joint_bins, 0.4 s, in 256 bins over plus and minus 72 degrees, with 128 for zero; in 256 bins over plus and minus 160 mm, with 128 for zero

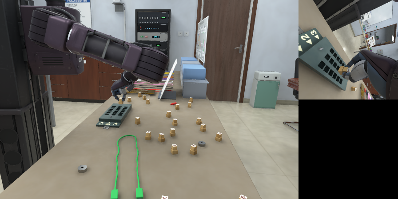R joints 73 20 -101 118 94 -45 -78, 264 117 87, 15 42 -89, -92 38 2, 3, tips 13 28 104, 13 50 105, 6 37 57, -8 35 51, -18 34 46. Torso joints 673. Base. Camera 280 -824 359, 12 95 -28, 99 -12 1

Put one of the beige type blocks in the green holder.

121 117 125 115 131 126 114 0 128 128 128 128 128 128 128 128 128 128 128 128 128 128 128 128 128 128 128
